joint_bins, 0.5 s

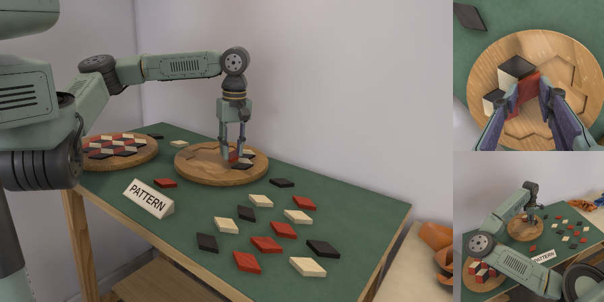R joints -46 103 79 106 75 97 60, 689 -70 927, 0 1 -100, -85 53 0, 33. Torso joints 616. Base. Camera 21 -563 1270, 73 56 -38, 62 -79 3

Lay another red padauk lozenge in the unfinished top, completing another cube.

128 125 132 131 132 125 126 52 128 128 128 128
